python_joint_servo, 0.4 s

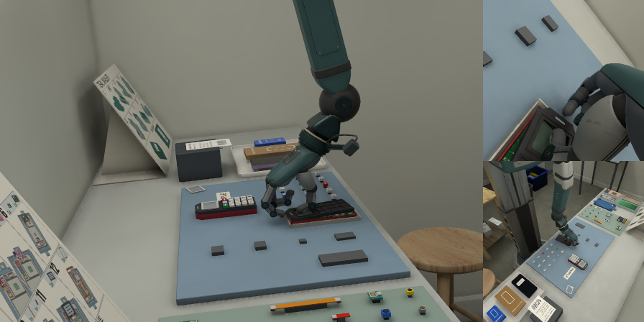R joints -7 92 100 -47 -6, 466 59 821, -1 -6 -100, 98 19 -3, 11, tips 18 28 106, 17 66 108, 6 44 74. Torso joints 951. Camera 462 1191 1249, 8 -96 -26, -99 -5 -9
arm.servo_j([-0.116, 1.598, 1.747, -0.826, -0.100])
arm.gripper.move(0.011)
arm.move_thumb(0.018, 0.028, 0.106)
arm.move_index(0.017, 0.066, 0.108)
arm.move_middle(0.006, 0.044, 0.074)
torso.move(0.951)

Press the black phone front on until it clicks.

arm.gripper.move(0.003)
arm.move_thumb(0.018, 0.033, 0.106)
arm.move_index(0.018, 0.057, 0.108)
